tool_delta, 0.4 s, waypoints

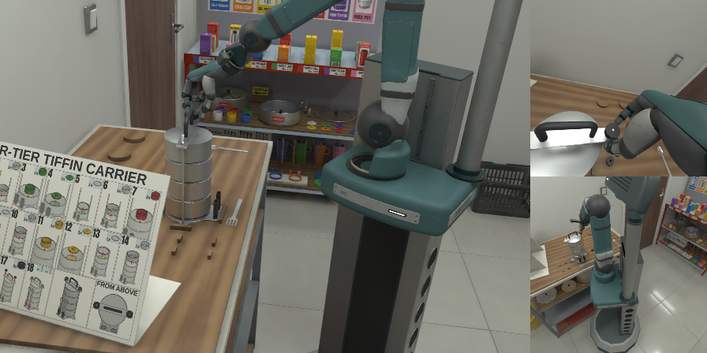R -140 470 1274, -18 96 -22, -79 -1 61, 18, tips 14 23 124, 15 70 125, 7 43 71. Base. Camera 1620, 3 45 90, 100 -6 0

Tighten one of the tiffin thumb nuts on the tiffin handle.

R503499500505450427497t501504500i500496500m500501503 B500500500
